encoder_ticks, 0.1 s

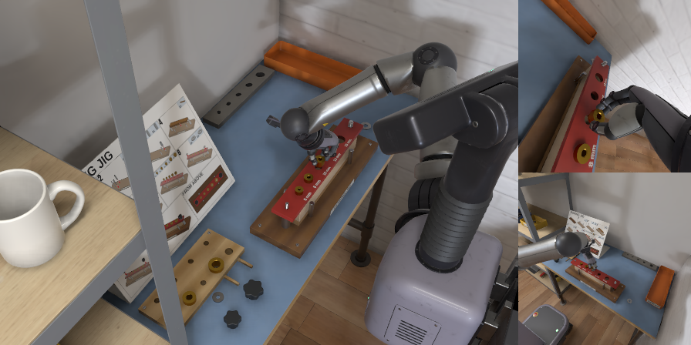R joints 143 59 17 116 87 92 -24, 376 -361 123, 0 0 -100, -42 -91 0, 20, tips 13 23 104, 20 55 105, 6 55 105, -8 36 48. Torso joints 808. Base. Camera 65 543 1113, 31 -59 -74, -88 -47 0
3675,2719,2241,3364,3037,3096,1771,20,13,23,104,20,55,105,6,55,105,-8,36,48,808,0,0,2048

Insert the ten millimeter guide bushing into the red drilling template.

3672,2717,2243,3363,3038,3095,1772,5,14,30,103,19,50,104,5,53,104,-8,35,49,808,0,0,2048
